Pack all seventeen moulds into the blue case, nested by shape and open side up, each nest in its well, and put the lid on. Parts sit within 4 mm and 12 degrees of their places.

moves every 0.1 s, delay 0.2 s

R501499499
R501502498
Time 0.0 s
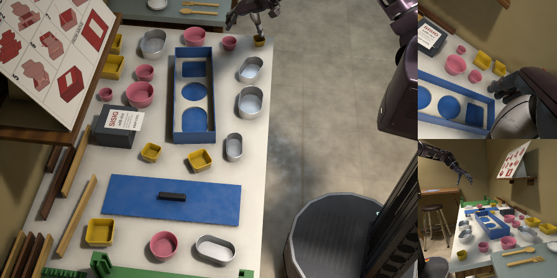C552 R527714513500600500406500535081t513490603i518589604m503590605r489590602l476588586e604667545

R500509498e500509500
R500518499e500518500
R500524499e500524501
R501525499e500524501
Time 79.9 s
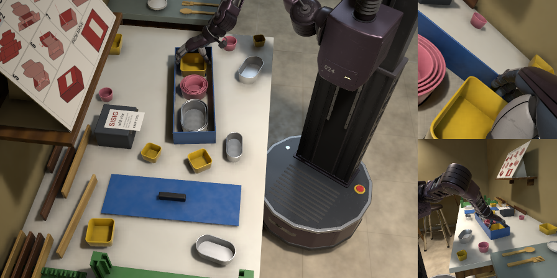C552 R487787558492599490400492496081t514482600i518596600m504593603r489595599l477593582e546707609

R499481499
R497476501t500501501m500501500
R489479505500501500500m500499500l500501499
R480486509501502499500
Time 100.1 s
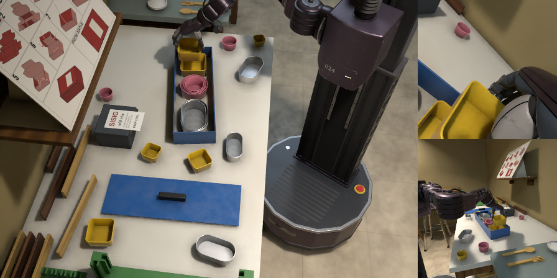C552 R486771559494600499400494498078t511491604i517582605m503582605r490583602l477575592e554727614

hold
hold
Rt501528503r500495501
hold
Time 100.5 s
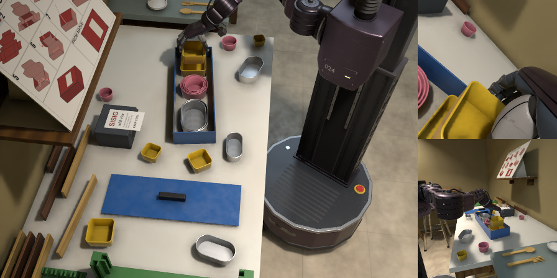C552 R488772558494600499400494498078t511491604i518582605m503582605r490583602l477575592e554727614

R499500498
hold
hold
R500500499
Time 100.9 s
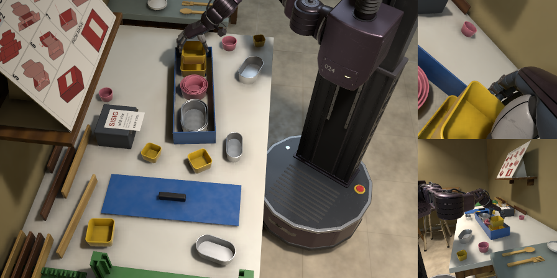C552 R487772558495600498400495497078t512491604i518582605m503582605r489583602l477576592e554727614

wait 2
R500504498501501499500
R500510498503501499500
R500516498503501499500
R500520499
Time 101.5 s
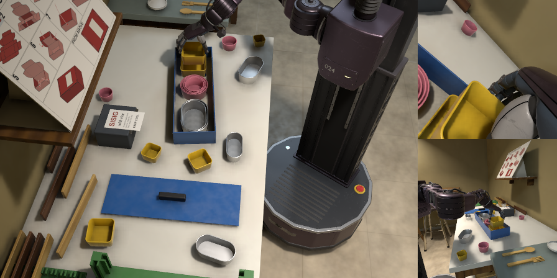C552 R487774558495600500400495498078t512491604i517582605m503582605r489583602l477576592e552727614

R502519500
R504515501
R503510501
R502506501
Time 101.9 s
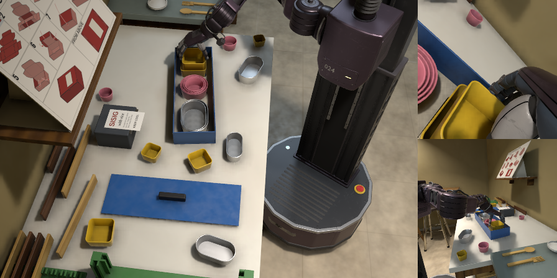C552 R488782558496600501400496499078t512491604i517582605m503582605r489583602l477576592e552728613

R501503500
hold
R499500498
R497500496
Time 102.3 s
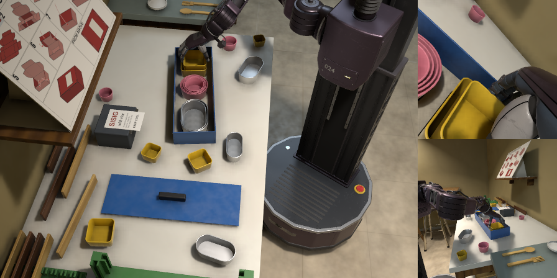C552 R488784559496600501400496499078t512491604i517582605m503582605r489583602l477576592e552728613

R497499496
R499499497
hold
hold
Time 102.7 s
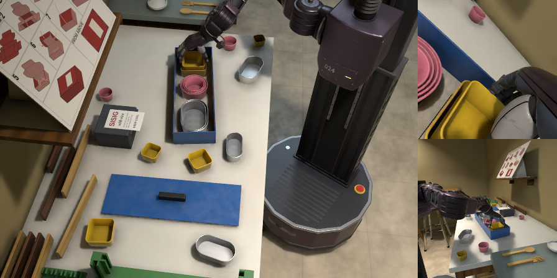C552 R487784558496600501400496499078t512491604i517582605m503582605r489583602l477576592e551728613

Rt500523503i499486501m501493500r501497500l500501500
R500499499t500510502i500494501m500497500r500499500
R500498499t500499500i500501500m500501500r500501500
R500497499t500498498i500503500m500503500r500503500l500502499
Rt500496497i500504500m500505500r500504500l500504498
Rt498493496i500511497m500511498r500510498l500512494
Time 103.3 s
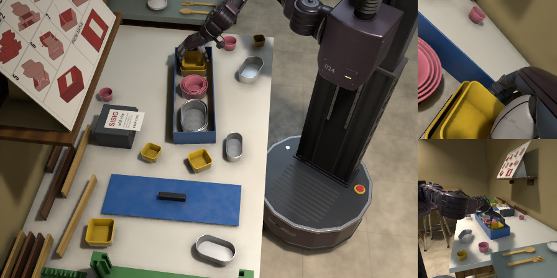C552 R487783558496600501400496499081t512489603i517583605m503583605r489584602l477576591e551728613

Rt500495498i500509497l500513493
Rt501500500i500505497l500510494
Rt501502501
R500495498
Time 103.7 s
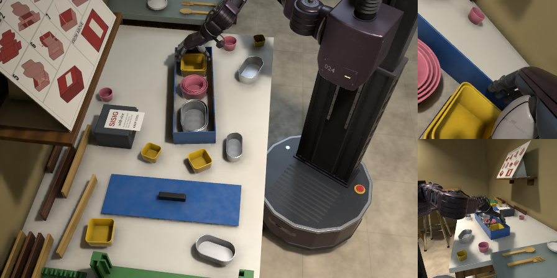C552 R487783558496600501400496499081t512484600i518593602m503593604r489593600l477589585e551728613

R499490497e499500500
R493486494e493500498
R486485490e484501493
R476489483e472496488
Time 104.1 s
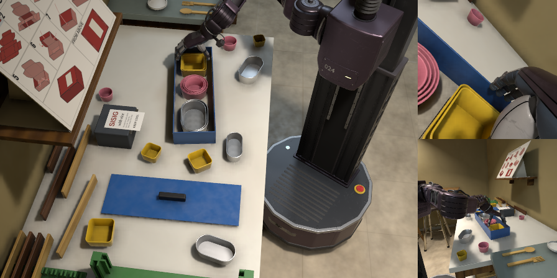C552 R487780557496600501400496499081t512486601i518593601m503594603r489594600l477591583e550728613

R467494476500501499500e460490481
R462496470e455491475
R461496466
R462496463500501500500
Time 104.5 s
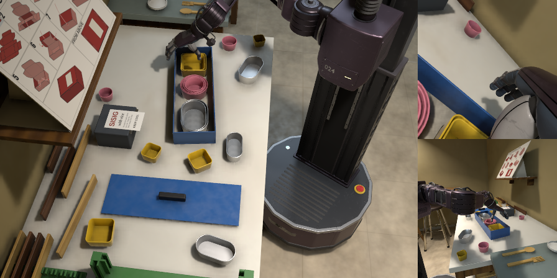C552 R475776550497600501400497499081t512486601i518594601m503594603r489594600l476591583e534725605

R464496461
R466496459500500500500
R468496457500500500500
R472496456499501500500
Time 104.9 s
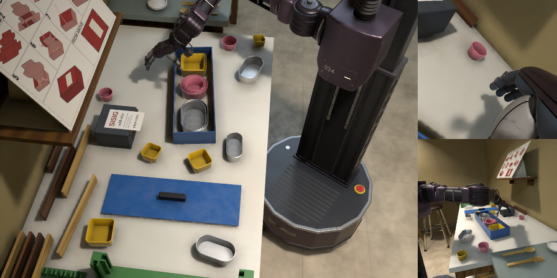C552 R459775534498600501400498500081t512486601i518594601m503594603r489594600l477591583e517724589

R474497454
R476496454
R479496454500500500500
R484497457500501500500
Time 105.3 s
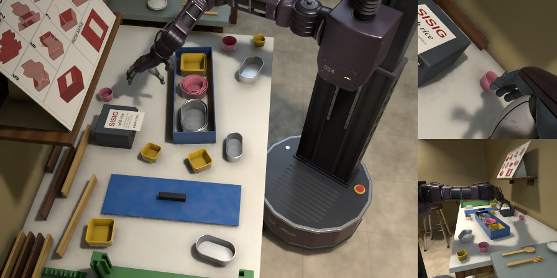C552 R447774515499600500400499501081t512486601i518594601m503594603r489594600l477591583e506724570

R487498461
R491498469
R494499475
R497499483500500500500
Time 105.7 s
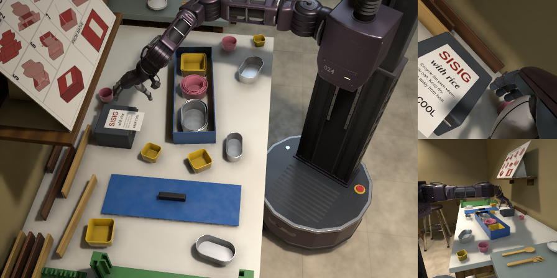C552 R440773498500600501400500502081t512486601i518594601m503594603r489594600l477591583e500725553

R499499490
R500499496
hold
hold
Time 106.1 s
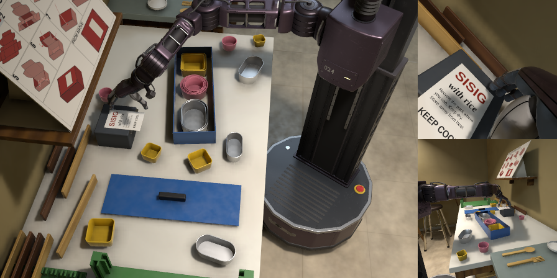C552 R438773491500600501400500502081t512486601i518594601m503594603r489594600l477591583e500725547

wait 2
R502499501
hold
R502499501
hold
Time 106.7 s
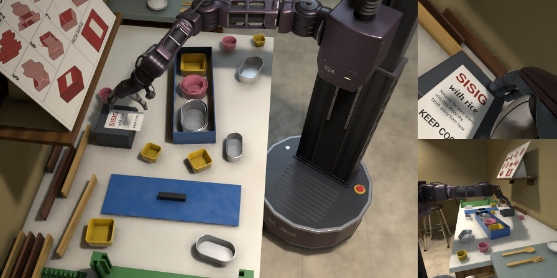C552 R438773492500600501400500502081t512486601i518594601m503594603r489594600l477591583e500725548

hold
hold
B502501500
B508505500
B516510500
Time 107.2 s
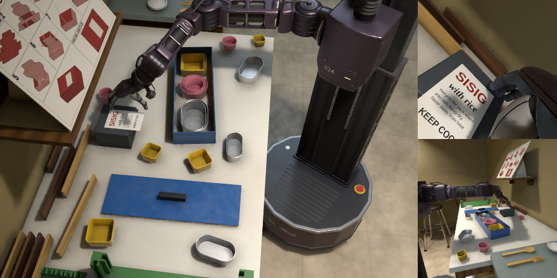C552 R438773492500600500400500502081t512486601i518594601m503594603r489594600l477591583e500725548

B525514500
R500500497500500500500 B534518499
B541523499
B547527499
